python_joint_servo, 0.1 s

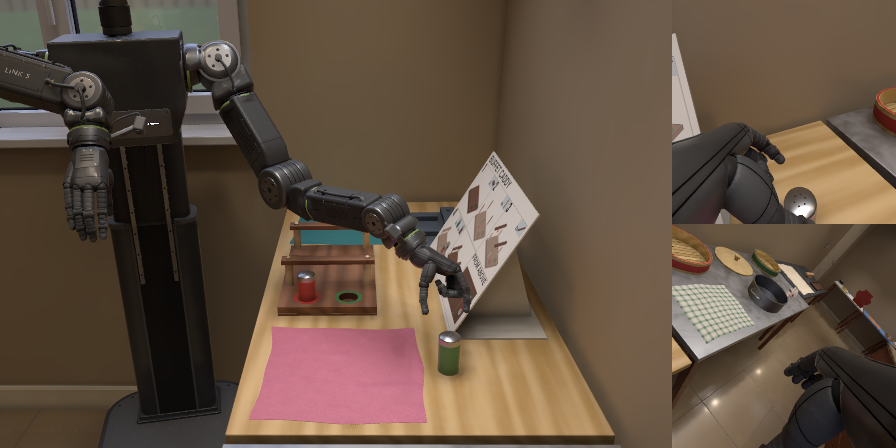R joints 109 15 -110 94 69 -67 86, 571 13 328, 0 0 -100, 100 0 0, 81, tips 13 -10 103, 18 89 104, 3 90 105, -11 90 102, -24 88 86. L joints 30 21 28 61 -7 -47 60, 608 573 124, 56 -8 -82, -20 -98 -4, 41, tips 12 -3 105, 12 -75 106, 6 -37 62, -9 -34 56, -18 -33 50. Torso joints 827. Base. Camera 1558 217 700, -91 15 -38, 18 98 -2
right.servo_j([1.900, 0.260, -1.924, 1.633, 1.209, -1.178, 1.501])
right.gripper.move(0.081)
right.move_thumb(0.013, -0.010, 0.103)
right.move_index(0.018, 0.089, 0.104)
right.move_middle(0.003, 0.090, 0.105)
right.move_ring(-0.011, 0.090, 0.102)
right.move_little(-0.024, 0.088, 0.086)
left.servo_j([0.521, 0.359, 0.482, 1.069, -0.130, -0.816, 1.040])
left.gripper.move(0.041)
left.move_thumb(0.012, -0.003, 0.105)
left.move_index(0.012, -0.075, 0.106)
left.move_middle(0.006, -0.037, 0.062)
left.move_ring(-0.009, -0.034, 0.056)
left.move_little(-0.018, -0.033, 0.050)
torso.move(0.827)
base.move(0.000, 0.000, 0.000)

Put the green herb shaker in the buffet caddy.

right.servo_j([1.900, 0.260, -1.923, 1.634, 1.210, -1.178, 1.501])
left.servo_j([0.559, 0.347, 0.493, 0.986, -0.214, -0.769, 1.118])
left.move_middle(0.006, -0.037, 0.061)
left.move_ring(-0.009, -0.034, 0.055)
